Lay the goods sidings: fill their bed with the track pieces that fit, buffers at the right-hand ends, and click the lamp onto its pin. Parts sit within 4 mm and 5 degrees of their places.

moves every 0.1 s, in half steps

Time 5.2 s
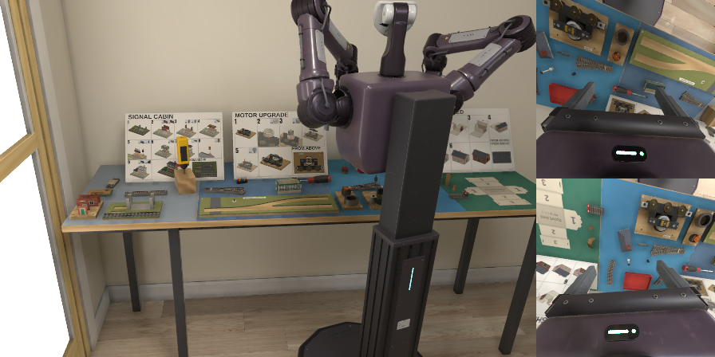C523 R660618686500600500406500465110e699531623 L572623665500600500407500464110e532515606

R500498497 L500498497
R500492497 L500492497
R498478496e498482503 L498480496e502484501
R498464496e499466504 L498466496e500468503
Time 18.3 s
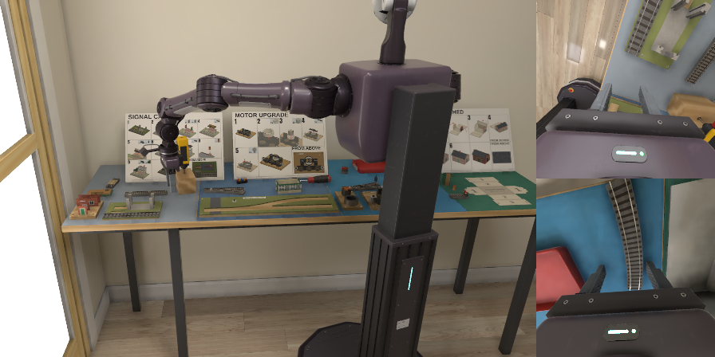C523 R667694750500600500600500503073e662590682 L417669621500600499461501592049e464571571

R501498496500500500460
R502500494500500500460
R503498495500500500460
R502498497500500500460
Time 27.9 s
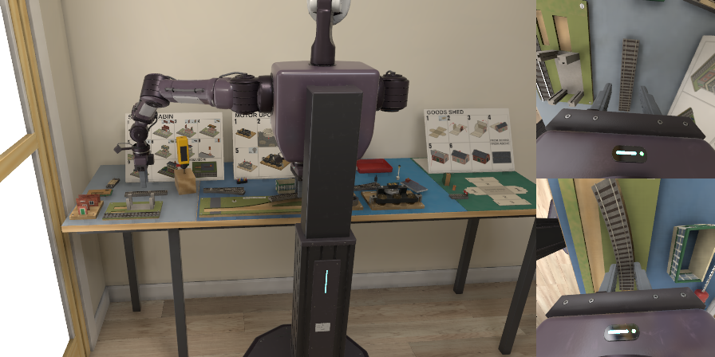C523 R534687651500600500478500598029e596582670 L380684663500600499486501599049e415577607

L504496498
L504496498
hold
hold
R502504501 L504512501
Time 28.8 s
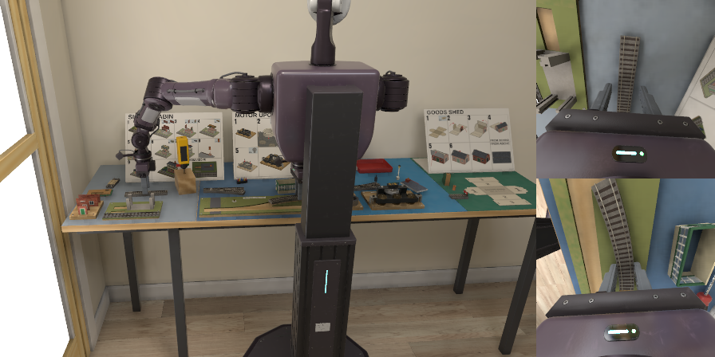C523 R534691652500600500478500598029e596584670 L381692663500600499486501599049e417580611

R501514498 L502520497
L502510497
R504502498
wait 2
R504502498500500500513 L503496500500500500460
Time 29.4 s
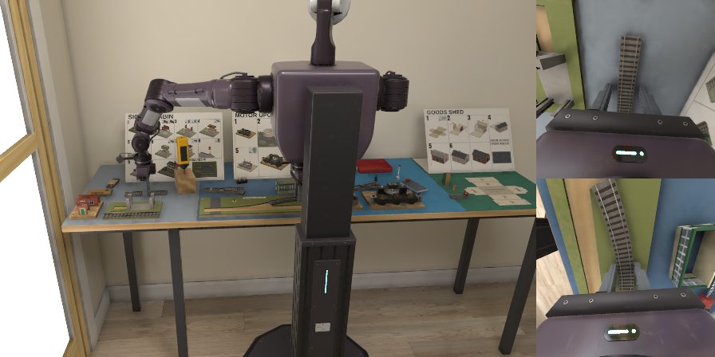C523 R534692652500600500478500598029e595585670 L381694663500600499486501599049e417582612

L504496498500500500460
L504498498500500500460
L502498497500500500460
L501498498500500500469
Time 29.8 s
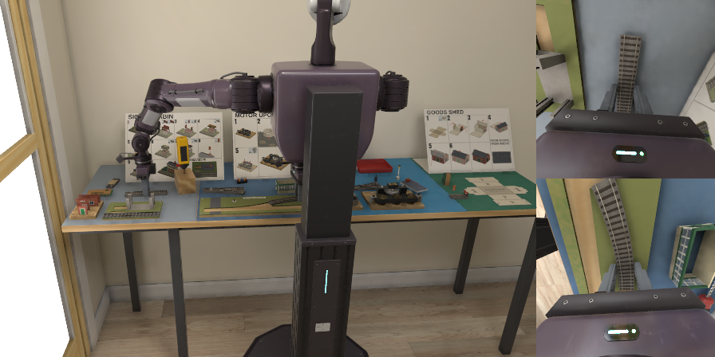C523 R534692652500600500478500598039e595585670 L381694663500600499486501599029e417582612

hold
R501492498 L502488497
R501476498 L502472497
R501454498 L504450498
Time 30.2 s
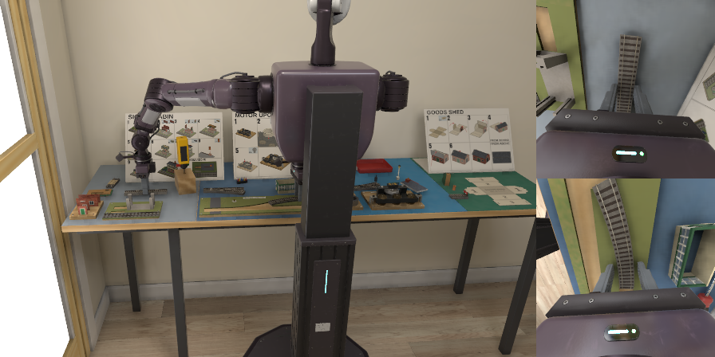C523 R534691652500600500478500598042e596584670 L381693663501600499486501599029e417581611

R502434497 L504428498
R504426498 L502418497
R503430500 L504422498
R500442500 L503436500
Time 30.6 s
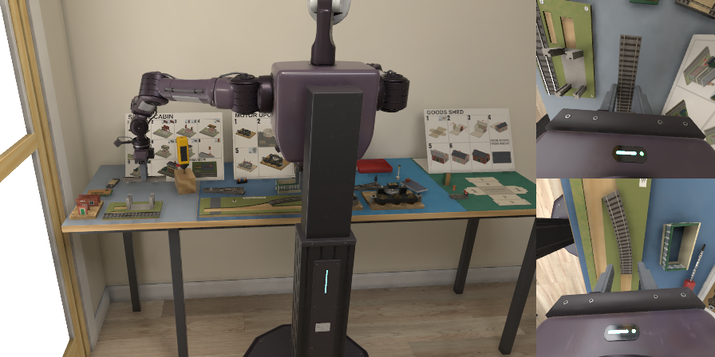C523 R535676652500600500478500598042e599575670 L381676663500600500486500599029e414574604

R500458500 L503454500
R503476500 L501472498
R501490498
hold
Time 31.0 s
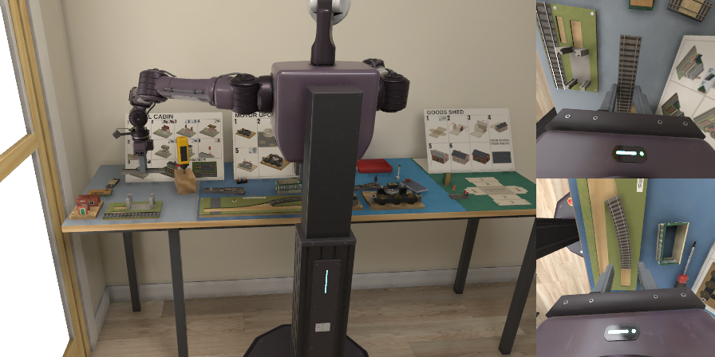C523 R534670652500600500478500598042e600572670 L381670664501600499486501599029e414572603

L504498498
hold
B499497502
B498487509
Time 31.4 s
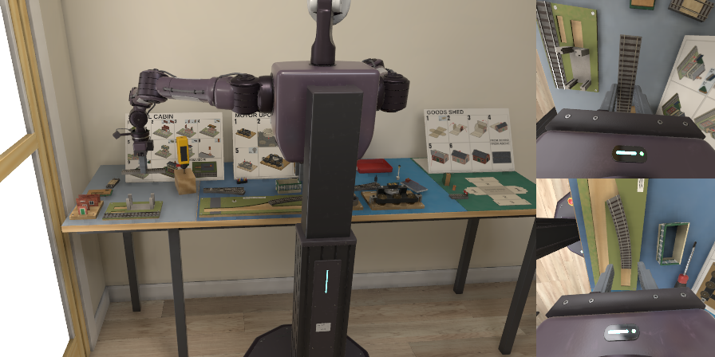C523 R534670652501600500478500597042e600572671 L381670663501600499486501599029e414572603

B496474518
R509498497 B494461526
B493451532
B492444537
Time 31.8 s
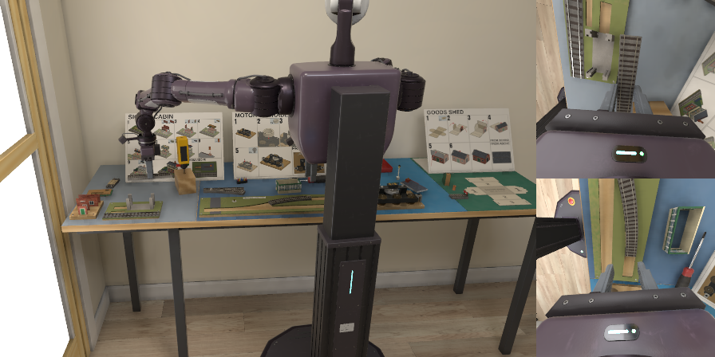C523 R544670650500600500471500596042e609572674 L391670650501600499479501598029e428572592

L504496498 B491440540
B491440540
B492444537
B493452533
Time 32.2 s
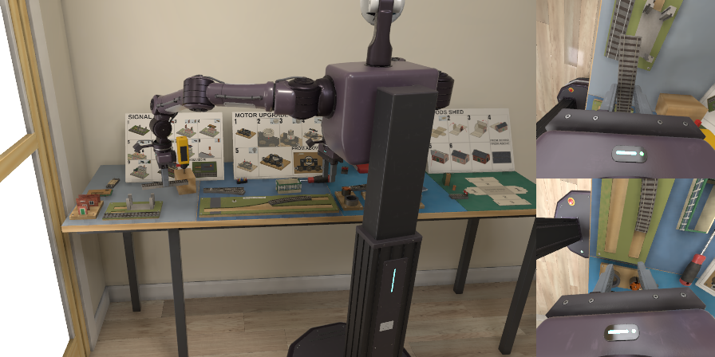C523 R564669649500600500458500591042e622572680 L411669629500600500466501594029e453572578

B495461527
B496473519
B498486509
hold
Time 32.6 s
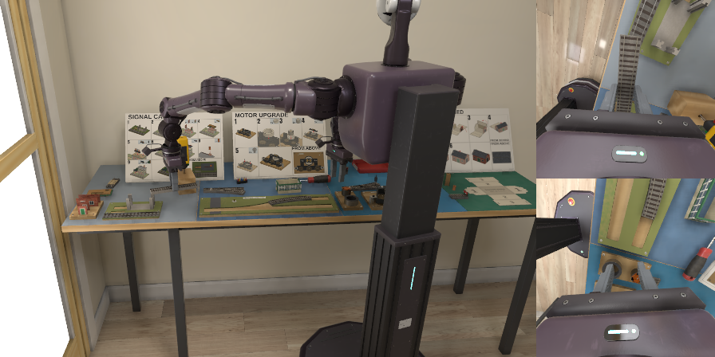C523 R570670650500600500454500589042e627572684 L419669623500600499462501592029e465573572

hold
hold
hold
hold
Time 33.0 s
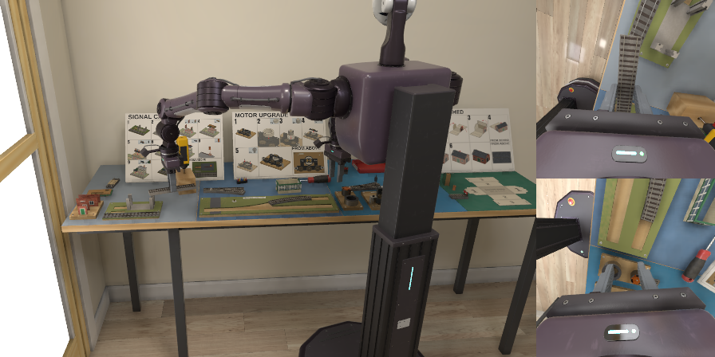C523 R569670650500600500454500589042e627572684 L418670623501600499462501592029e465572572

hold
hold
hold
hold
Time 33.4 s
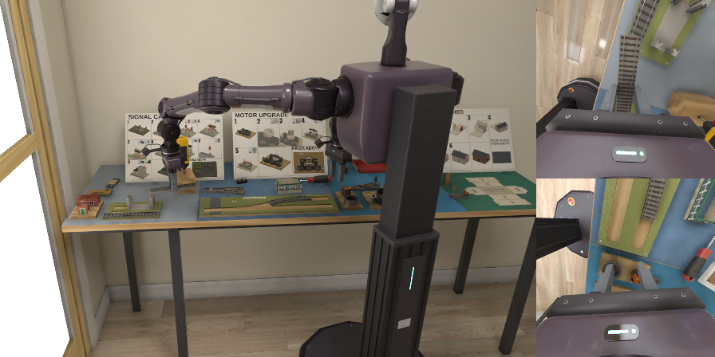C523 R570670650500600500454500589042e628572684 L418670623501600499462501592029e465572572

R503498502500502500500 L506498499
R513498519500516500500 L525496506500502500500
R527500541500534500500 L551494514500504500500
R539500566500554500500 L577494522500506500500
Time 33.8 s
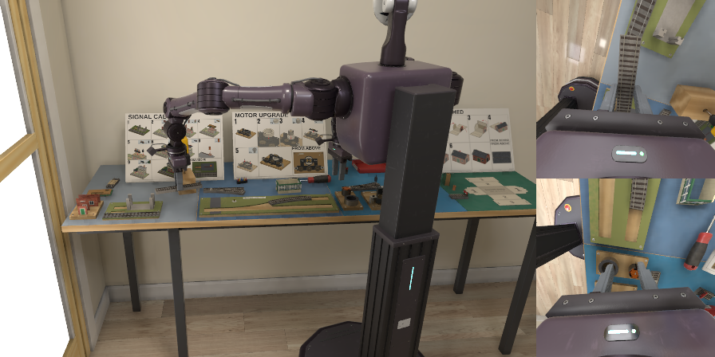C523 R572670654501600500466501594042e632572685 L423670624501600499463501593029e465572570

R545498585502570501503 L597496526500508500500
R547498594502576501500 L604498529500508500500
R545500597500578500500 L606498530500508500500
R539500598500576500500 L606498530501508498500
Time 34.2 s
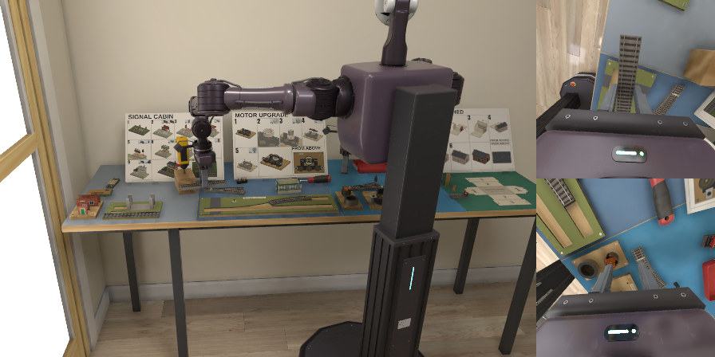C523 R582670677500600499529500596045e649573687 L447669632500600499469501595029e465573566

R533498599500576500500 L605498527501508498500e500496514
R528498600500578500500 L607498521501508498500
R524500602503578500500 L609498518500508500500
R518500603501576498500e489492502 L608498512500508500500
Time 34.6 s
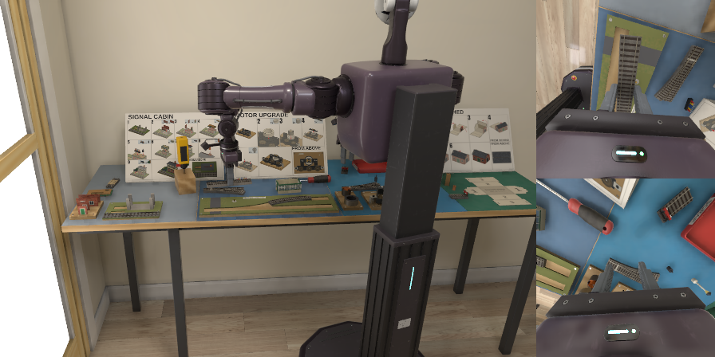C523 R588670700500600499577500563045e655574686 L471669637500600500475500597029e465572568

R516498604500576500500e479486502 L610498506500508500500e502496533
R514496605502576501500 L610498499500508497500e501488537
R516500604503576500503 L610496496501508498500
R517510602501576498500 L611498492500508500500
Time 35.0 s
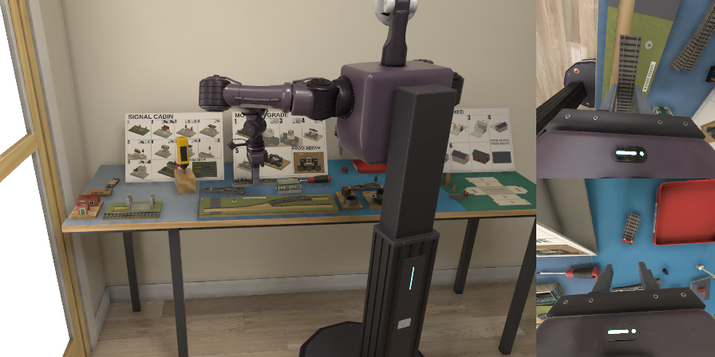C523 R591670723500600499600500510045e650574686 L495669637500600500481500598029e465572574

R513520597502570501500 L609498491500508500500
R511546564502546501500 L609500491498508499500
R508564527503522500500 L608502492498508499500e514500581
R503558507 L603518492500508500500e521508585
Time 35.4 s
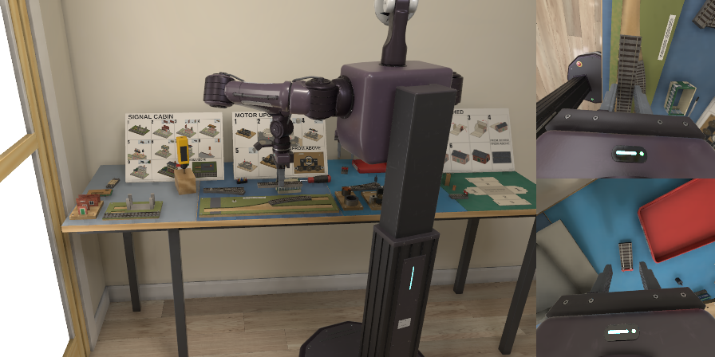C523 R592679735500600499598500480048e640582686 L515670636500600499486501599029e467572588

R501538498 L592538491501508498500e525518583
R501518496 L556558493e522532556
R502504497500500500500 L519568497e515536530
L501558498e508530513
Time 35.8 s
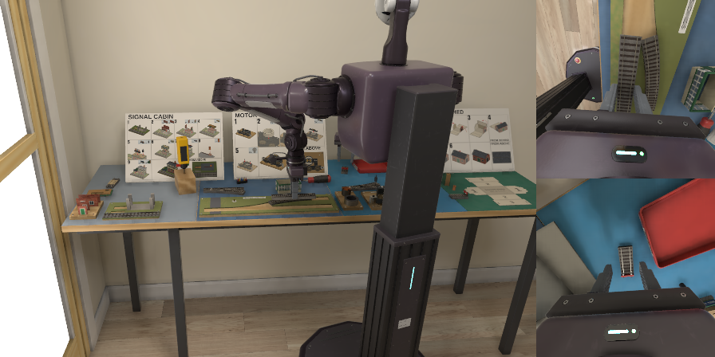C523 R592685736500600500598500479048e638585685 L528683635501600499490501599029e471578602

L498538499
L500516497
L501504498
hold
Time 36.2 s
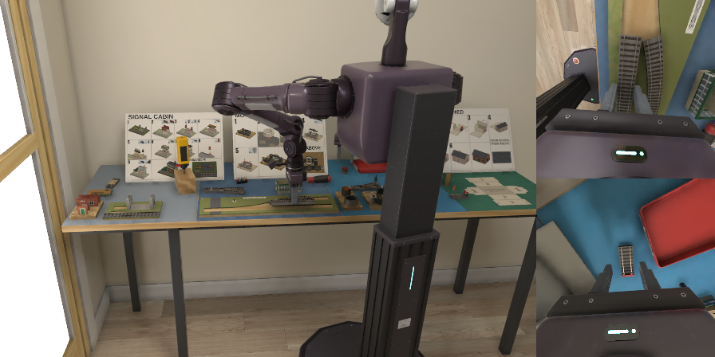C523 R592684736500600500598500479048e638585685 L528687635501600499490501599029e472581602

hold
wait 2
R501498496 L500500497
R502496494 L498500499
hold
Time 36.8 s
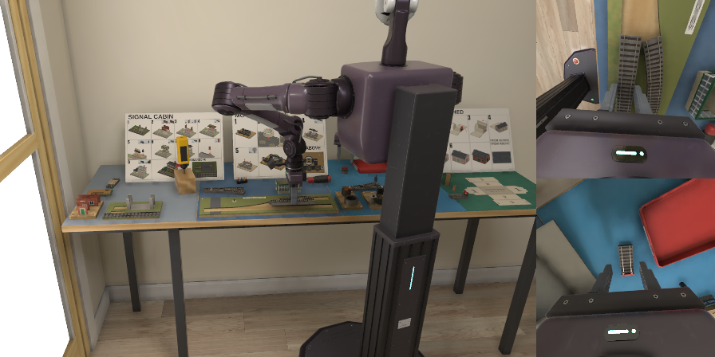C523 R592684735500600500598500479048e638585685 L528687635501600499490501599029e472581602

R502498497 L501498498
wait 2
R502514497 L503504500
R505530496 L506512499
R505534496 L504516498
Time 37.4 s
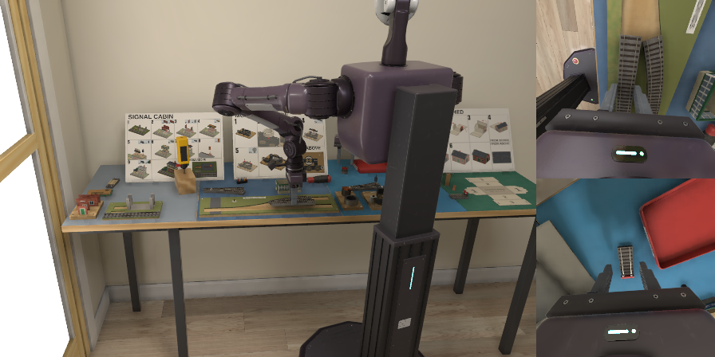C523 R592688735500600500598500479048e637587685 L528688635501600499490501599029e472582602

R503532495 L503516500
R502526497 L501516498
R503520495 L501514498
R502510497 L501508498
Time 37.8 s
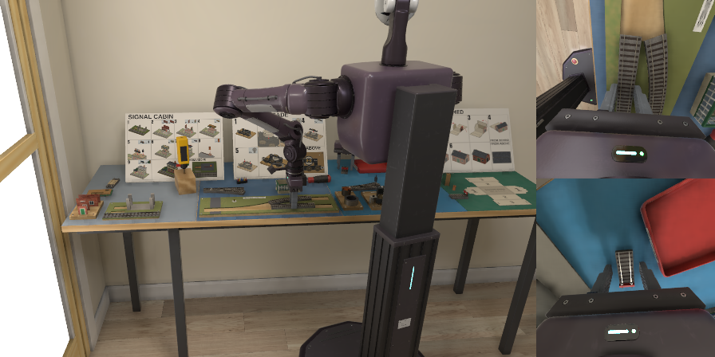C523 R593694735500600500598500479048e635590684 L528692635501600499490501599029e473584603

hold
R502498497
hold
R502498497500500500460 L501500498500500500514
R502498497500500500460
R502498497500500500460
